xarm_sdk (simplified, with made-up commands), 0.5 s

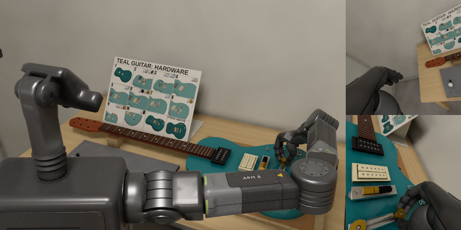R 414 -620 77, 0 0 -100, 91 41 0, 11, tips 11 33 123, 24 60 124, 6 60 124, -10 43 56, -22 41 51. L 388 267 461, 1 -1 -100, -100 0 -1, 96, tips 15 12 123, 21 -106 124, 4 -106 125, -13 -107 122, -28 -104 102. Base. Camera -529 -263 817, 86 2 -51, 1 -100 -2
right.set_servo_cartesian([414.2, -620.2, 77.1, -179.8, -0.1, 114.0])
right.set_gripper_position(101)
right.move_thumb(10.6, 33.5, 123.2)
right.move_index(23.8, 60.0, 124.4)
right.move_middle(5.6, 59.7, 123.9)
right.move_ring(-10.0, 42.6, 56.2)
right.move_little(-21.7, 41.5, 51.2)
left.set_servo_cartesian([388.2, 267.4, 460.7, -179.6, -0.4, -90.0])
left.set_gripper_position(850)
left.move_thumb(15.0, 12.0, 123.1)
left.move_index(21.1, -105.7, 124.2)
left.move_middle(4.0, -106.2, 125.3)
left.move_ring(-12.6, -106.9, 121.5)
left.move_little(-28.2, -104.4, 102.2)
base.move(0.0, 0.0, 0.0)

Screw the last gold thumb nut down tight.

right.set_servo_cartesian([414.8, -619.0, 77.8, -179.9, -0.1, 114.1])
right.set_gripper_position(170)
right.move_thumb(10.6, 28.9, 123.5)
right.move_index(23.8, 64.4, 124.3)
right.move_middle(5.6, 64.2, 124.3)
right.move_ring(-10.1, 42.9, 55.8)
right.move_little(-21.1, 40.6, 52.0)
left.set_servo_cartesian([388.5, 268.1, 460.5, -179.6, -0.5, -90.0])
base.move(-0.1, 0.0, 0.0)
